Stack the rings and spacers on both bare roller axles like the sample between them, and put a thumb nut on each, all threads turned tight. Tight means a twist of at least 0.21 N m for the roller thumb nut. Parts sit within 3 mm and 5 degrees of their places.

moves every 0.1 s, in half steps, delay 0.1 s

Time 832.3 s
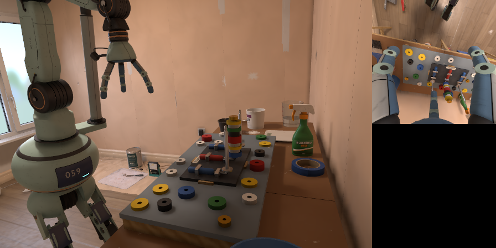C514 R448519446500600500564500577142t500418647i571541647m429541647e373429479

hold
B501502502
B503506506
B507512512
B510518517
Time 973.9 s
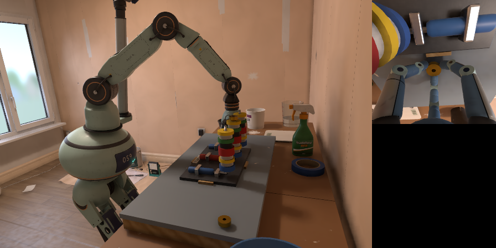C514 R544590504500600500446500584028t500478647i519511647m481511646e482467504

R500412500i487492493m512493494
R500404500
R500404500
R503404500
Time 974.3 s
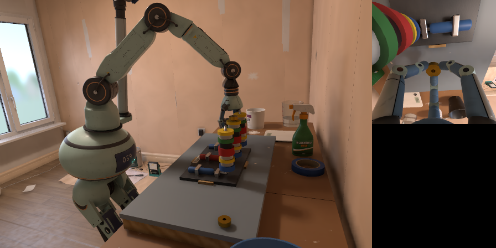C514 R544573504500600500446500584025t500479646i517510646m482511645e475458504

R503406497500498500500
R503414483500490500500
R506424465501478501500
R509438442500466503500
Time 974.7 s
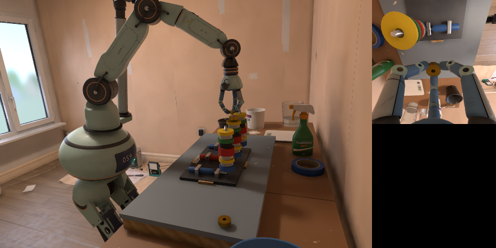C514 R544550502501600500442500581025t500479646i517510646m482511646e466450503

R511450425500456500500
R511464422500450500500
R510478432500452500500
R506498456499460499500
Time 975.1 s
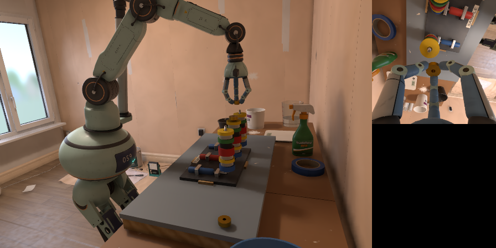C514 R546541486500600501419499558025t500479646i517510646m482511646e466451497

R504514479499472499500
R501514493500486500500
hold
hold
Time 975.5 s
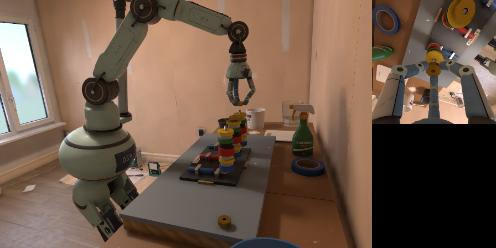C514 R547542482500600501410499543025t500479646i517510646m482511646e467452496

Ri488492495m511492495
R499502501
R497510500
R499518499
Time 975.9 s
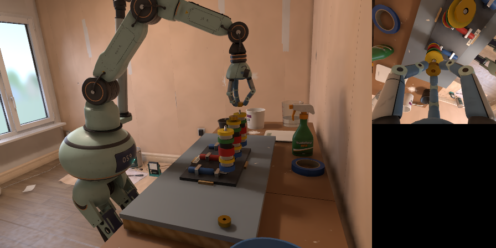C514 R547543482500600501410500543025t500479646i517510646m482510646e467452496

R499520499
R500516500
R500508500
hold
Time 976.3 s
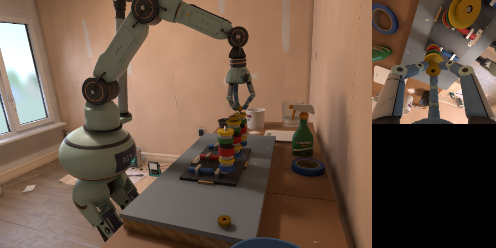C514 R547546482500600501410499543025t500479646i517510646m482510646e468452496

hold
R500504500
R499508499
R499508499
R500506500500508500500
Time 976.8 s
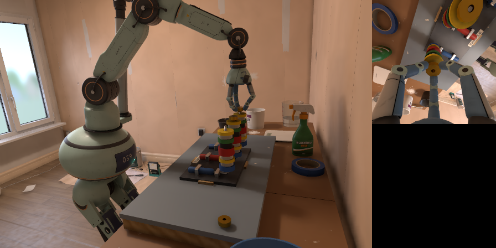C514 R547548481500600501410500543025t500479646i517510646m482510646e468453496

R500504500499550501500
R499500501499594501500
R499500501500614500500
R499500501500618500500
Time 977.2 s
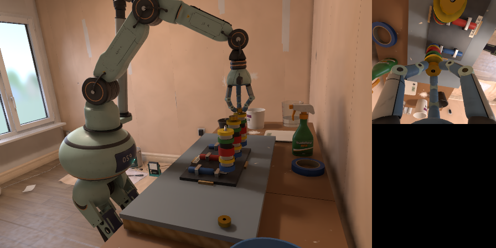C514 R547548482500600500431500572025t500479646i517510646m481510646e468453496

R499500501500620500500
R499500501500620500500
R500500500501618501500
R500500500501618501500
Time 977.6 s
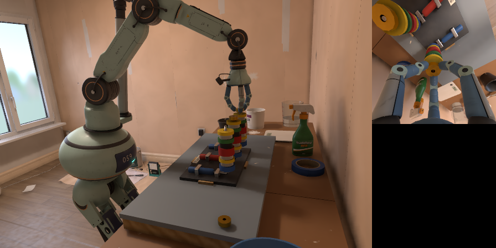C514 R547548482500600500512500599025t500479646i516510646m481510646e468452496

R500500500500618500500
R500502500500620500500
R500500500501618501500i489491494
R500500500501618501500
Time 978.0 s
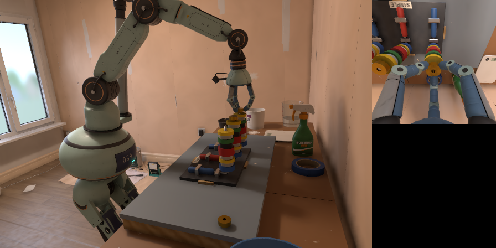C514 R547548482501600500590499543025t500479646i517510646m482511646e468453496

R500502500500618500500
R500500500500620500500
R500500500501620501500
R500502500501620501500
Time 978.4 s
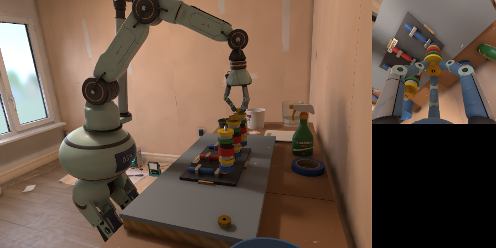C514 R547548482501600500590499457025t500479646i517510646m482511646e468453496

R499502499500618500500
R499500499499620501500
R499500499501618501500
R499502499500618500500i487493493m509491494
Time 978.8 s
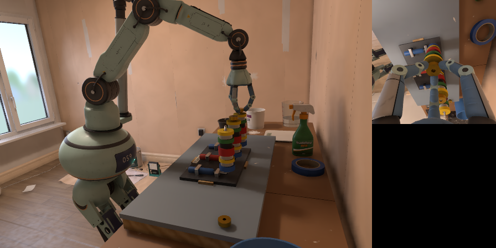C514 R547548482500600499524500403025t500479646i518509646m483511646e469453496

R499500499500620500500
R500500500500620500500
R499500499500620500500
R499500499500618500500
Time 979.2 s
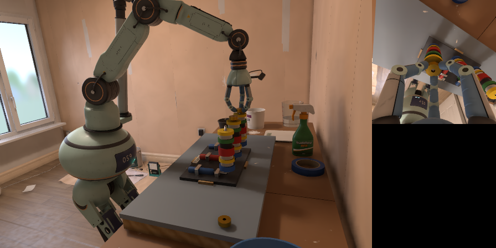C514 R547548481500600500439500421025t500479646i517510646m482510646e468453496

R499500499501618501500
R499500499501612501500t500508497i491494496m508494496
R499500499500570500500t500503499i497498499m503498499
Rt500499500i501500500m499500500
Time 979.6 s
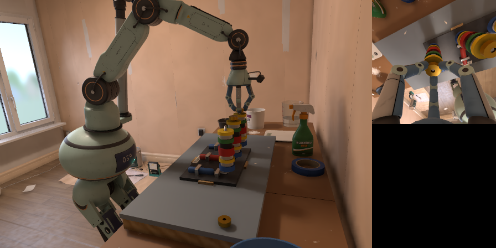C514 R547548481500600500400500491026t500478646i517510646m481510646e468453496

R500498500t500497500i503502500m498501500
Rt500495500i504503500m496502500
R500500500t500494500i507504500m495503500
Rt500497500i505503500m497503500
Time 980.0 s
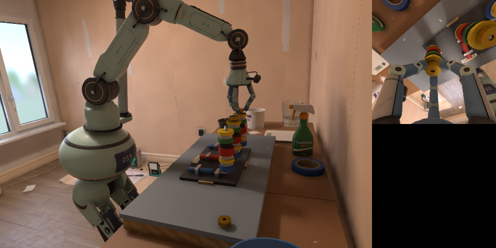C514 R547548481500600500400500495032t500475646i519511646m479511646e468453496

R500500500500492500500t500499500
R501500501500452500500
R501500504500406500500
R500500503500384500500
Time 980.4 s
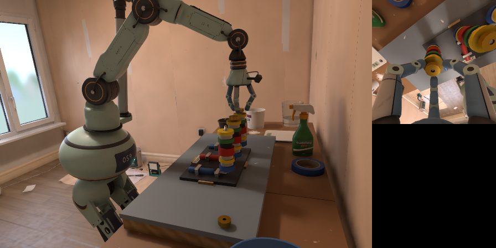C514 R547548481500600500404500471040t500472647i524514646m476514646e468453496

R500500500500380500500
R500500500500382500500
R500500500500380500500
R500500500500380500500
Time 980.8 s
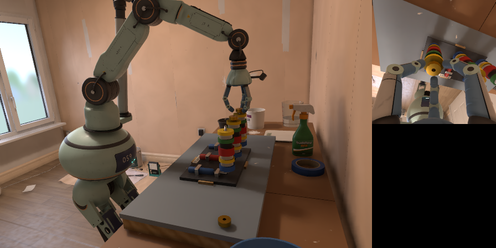C514 R547548482500600500452500412040t500472647i524514646m476514646e469453496

R500500500501382499500
R500500500501380499500
R500500500499380499500
R500500500499380499500
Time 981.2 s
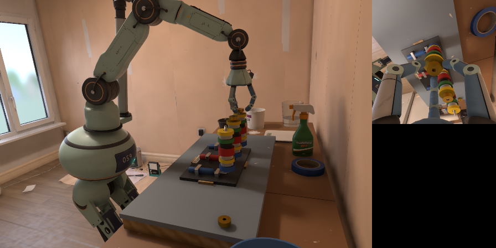C514 R547548482500600500549500413041t500472647i524514646m476514646e468453496

R500500500500380500500
R500500500500380500500
R500500500500382500500
R500500500500380500500
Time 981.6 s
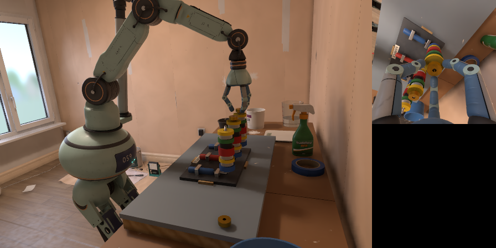C514 R547548482500600500599500484041t500472647i524514646m476514646e468453496

R500500500500380500500
R500500500500380500500
R500500500500380500500
R500500500500382500500
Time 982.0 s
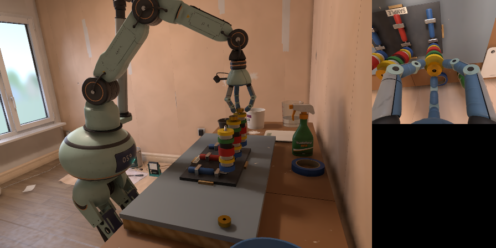C514 R547548482500600500581500559041t500472647i524514646m476514646e468453496

R500500500500380500500
R500500500500380500500
R500500500499380499500
R500500500500382497500
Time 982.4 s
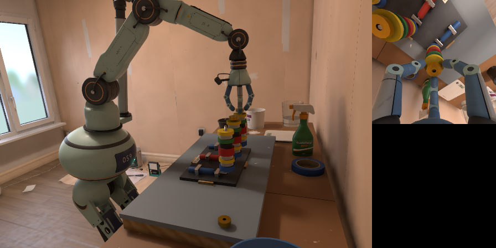C514 R547548482500600500504500600041t500472647i524514646m476514646e469453496

R500500500500380500500t500505500i497498500m503498500
R500500500500380500500
R500500500500390500500t500505500i497498500m503498500
R500500500500430500500t500505500i497498500m503498500
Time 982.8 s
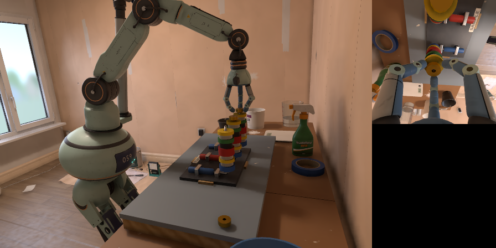C514 R547548482500600500418500558034t500476647i522513646m478513646e469453496

Rt500505500i497498500m503498500
R500500500500496500500t500499500i497498501m503498501
R499500501t500499499i497498500m499500500
R499500501500508500500i496498500
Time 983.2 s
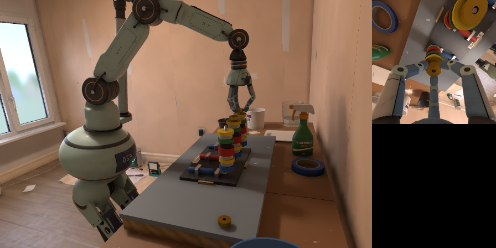C514 R547548482499600500408500539029t500478647i519511646m480512647e469453496

R500500500500550500500i495497500
R500500500500594500500t500503499i497499499m504498499
R501500501500614500500t500506498i493497496m509495497
R501502501500620500500t500509497i488496494m513493495
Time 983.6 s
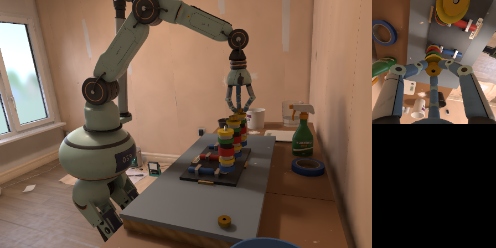C514 R547548481500600500428500569028t500477646i518508647m479512646e468453496

R501500501500620500500t500509497i486494493m513492494
R500500500500620500500t500509497i485495493m513491494
R500500500500618500500
R500500500501618501500
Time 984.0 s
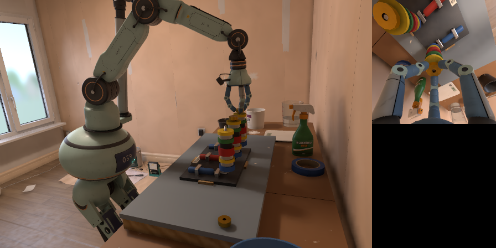C514 R547548482500600500520500598025t500480646i518508646m482512646e468453496

R501500499501620501500
R501500499500620500500
R501500499500620500500
R501500499500618500500
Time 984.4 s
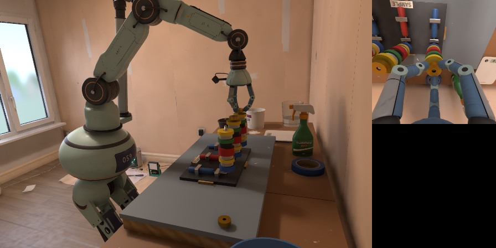C514 R547548482501600500589499546025t500480646i518508646m482512646e468453496

R500500497501620501500
R500500497501620501500
R500500497500620500500
R499500499499620501500
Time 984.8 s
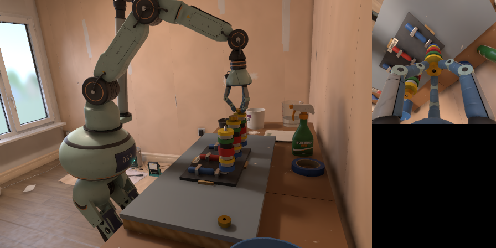C514 R547548482500600500591500459025t500480646i518507646m482512646e468453496

R497500497501620501500t500508496i484496493
R497500497500620500500
R497500497500620500500i485497493
R496500499500620500500
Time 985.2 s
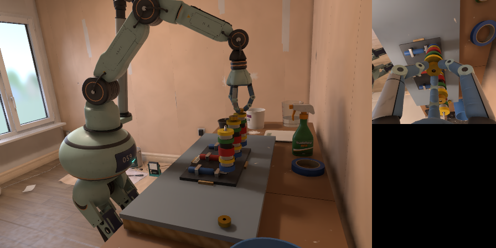C514 R547548482500600500525499403025t500480646i518507646m482511646e468453496

R496500499501620501500
R497500500501618501500
R497500500499620501500i484497493
R497500500499620501500
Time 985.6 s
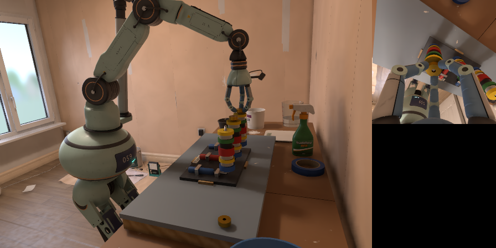C514 R547548482500600500449500414025t500480646i518507646m482511646e469453496

R497500500500618500500
R497500500500612500500t500506497i488497495m510493495
R497500503500572500500t500502499i496499498m503498498
R499498501t500499500i501500500m499501500
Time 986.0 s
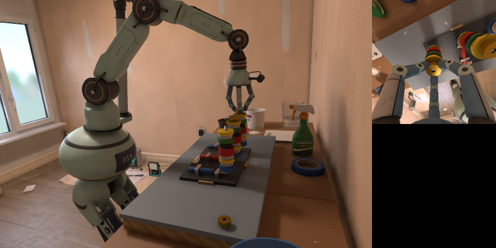C514 R547549482500600500400500490025t500479646i518507646m482511646e468453496

Rt500497500i503502500m497502500
Rt500495500i504503500m496502500
Rt500494500i506506500m495502500
Ri504505500
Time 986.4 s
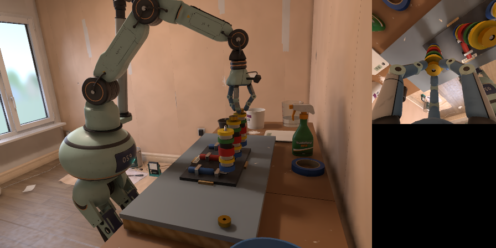C514 R547548482500600500400500495034t500475646i522509646m479513646e468453496

R500500500500492500500i502504500
R500502500500450500500i500502500
R500502500500406500500
R500502500500386500500t500500501
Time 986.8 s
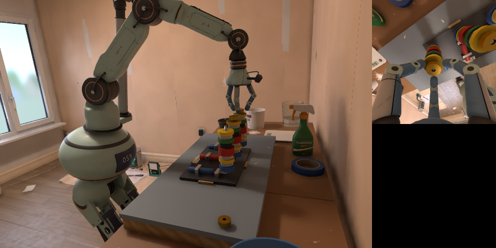C514 R547548482500600500402500479041t500471646i525514646m476514646e468453496

R500500500500382500500
R500500500500380500500
R500500500500380500500
R500500500500380500500
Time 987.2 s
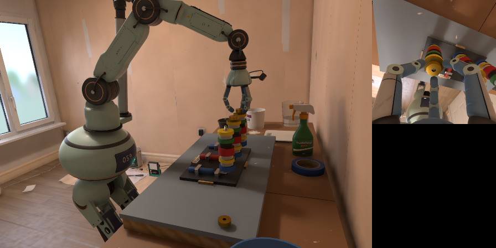C514 R547549482500600500464500407041t500471647i525514646m475514646e469453496

R500500500500380500500
R500500500500382500500
R500500500500380500500
R500500500500382500500
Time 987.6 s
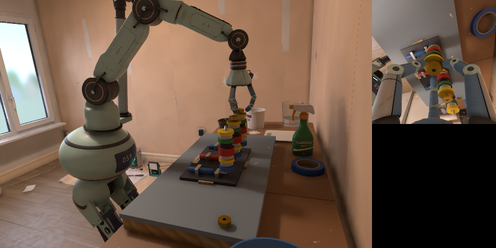C514 R547549482500600499550499414041t500471647i525514646m475514646e468453496

R500500500500382500500
R500500500500380500500
R500500500500380500500
R500500500500382500500
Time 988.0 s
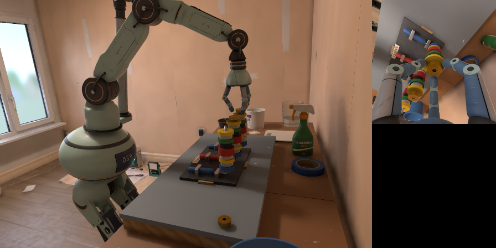C514 R547549482500600499599500486041t500471647i525514646m475514646e468453496

R500500500500380500500
R500500500500380500500
R500500500500380500500
R500500500500380500500
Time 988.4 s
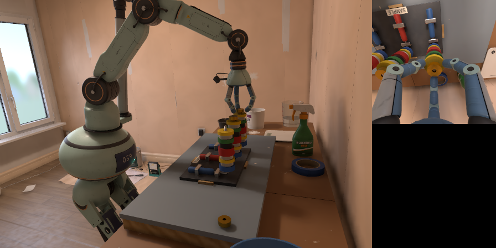C514 R547548482500600500581500559041t500471647i525514646m475514646e468453496

R500500500500380500500
R500500500500380500500
R500500500500382500500
R500500500500380500500
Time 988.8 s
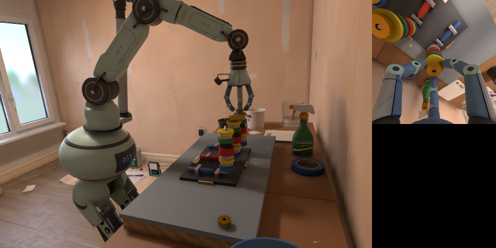C514 R547548482500600500504500600041t500471647i525514646m475514646e468453496

R500500500500380500500t500506500i496498500m504498500
R500500500500380500500
R500500500501388499500t500506500i496498500m504498500
R500500500501430499500t500506500i496498500m504498500
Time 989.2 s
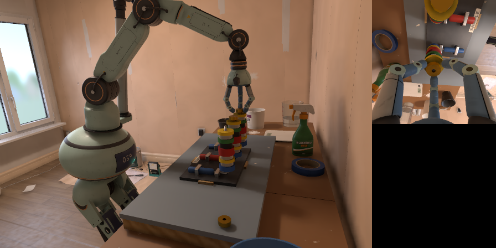C514 R547549482499600500417499556033t500477647i522513646m478513646e469453496

Rt500501499i496498500m504498500
Rt500500499i496498500m504497500
Ri496498500m499500500
R500500500500508500500t500502499i499500499m501499499
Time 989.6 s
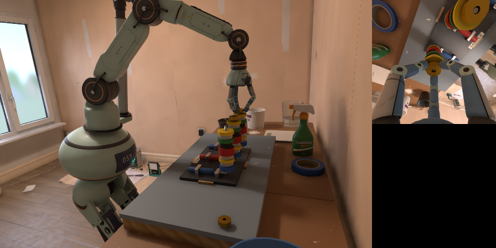C514 R547548482500600501408499539029t500477647i518511647m481511647e469453496

R500500500500550500500t500506498i495497497m507497497
R500500500500594500500t500510496i491495495m512494495
R500500500499614501500t500509497i489495495m511493495
R500500500499618501500t500509497i487495495m511491495
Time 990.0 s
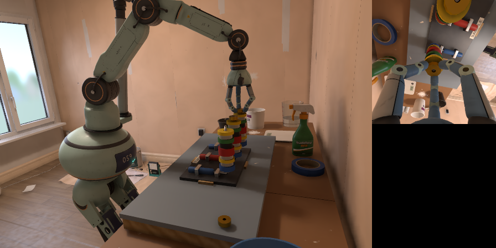C514 R547549482500600501435500576026t500479646i518509646m482512646e469453496

R500500500500620500500i486495494m512490494
R500500500500622500500t500509496i485495493m513490493
R500500500500620500500
R500500500500620500500m513490493
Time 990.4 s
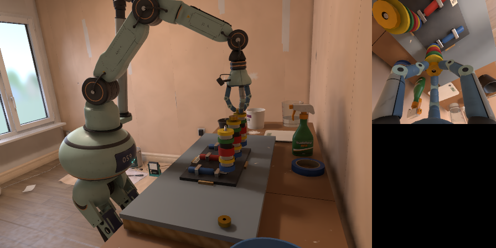C514 R547549482500600500508500600025t500479646i518509646m482512646e468453496

R500500500501620501500t500509496
R501500499501620501500
R501500499500620500500
R499500499500620500500
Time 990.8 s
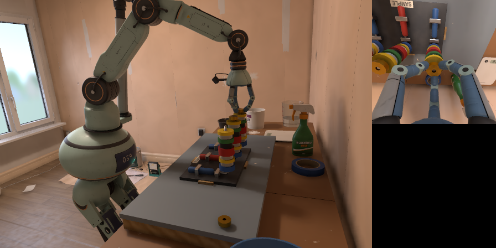C514 R547549482500600500589500545025t500480646i518509646m482511646e468453496

R499500499500618500500i485496493m513489493
R500500497501618501500
R500500497501620501500
R499500499500620500500
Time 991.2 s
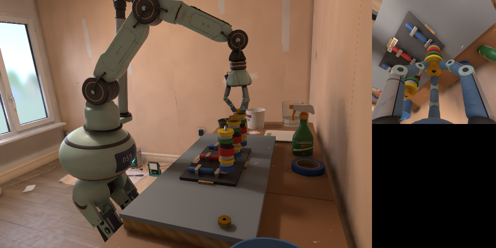C514 R547549482500600500595500470025t500480646i518509646m482511646e468453496

R499500499499620501500
R497500497501620501500
R497500497500622500500
R496500499500620500500i484497493m512490493
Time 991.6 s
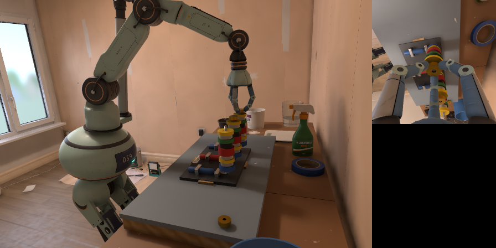C514 R547549482500600500525500403025t500479646i518509646m482511646e469453496

R497500500500620500500
R497500500501618501500
R497500500501620501500
R497500500499620501500
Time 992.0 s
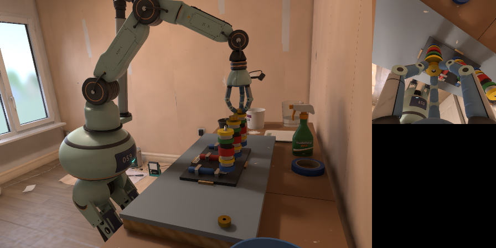C514 R547549482500600500440500420025t500479646i517509646m482511646e469453496

R497500500499622501500
R497500503500612500500t500507497i489497495m510493495
R497498503500570500500t500502499i496499499m504497499
Rt500499500i501500500m499500500
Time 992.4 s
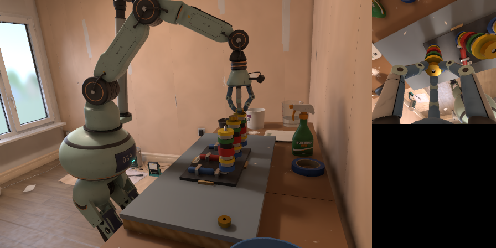C514 R547549482500600500400500490025t500479646i517509646m482511646e469453496

R499498501t500497500i502502500m497502500
Rt500496500i504503500m495502500
Rt500494500i505505500m495503500
Rt500496500i505504500
